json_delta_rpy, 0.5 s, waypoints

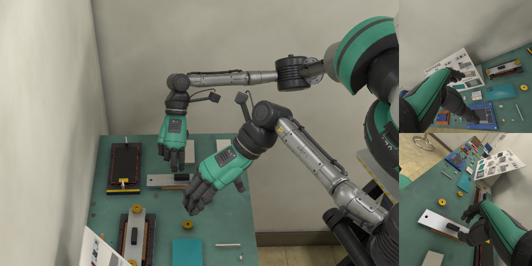R 460 -375 83, 2 -1 -100, 42 91 0, 28, tips 15 25 124, 24 68 125, 6 69 125, -10 40 66, -21 39 60. L 490 -36 314, 0 0 -100, -100 0 0, 96, tips 15 12 123, 21 -106 124, 4 -106 125, -13 -107 122, -28 -104 102. Base. Camera 788 680 1183, -26 -70 -67, -94 34 1

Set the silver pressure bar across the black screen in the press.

{"right": {"position": {"x": -6.8, "y": 4.6, "z": -10.0}, "rotation": {"roll": 0.7, "pitch": 0.3, "yaw": 6.5}, "grip": 0.29, "thumb": {"thumb_x": 0.0, "thumb_y": 0.1, "thumb_z": 0.1}, "index": {"index_x": 0.0, "index_y": 0.4, "index_z": 0.0}, "middle": {"middle_x": 0.0, "middle_y": 0.5, "middle_z": 0.1}, "ring": {"ring_x": 0.0, "ring_y": 0.0, "ring_z": -0.3}, "little": {"little_x": -0.1, "little_y": 0.1, "little_z": -0.3}}, "left": {"position": {"x": 0.5, "y": -0.1, "z": -0.3}}, "base": {"forward": 0.0, "left": -0.4, "turn_left": 0.0}}
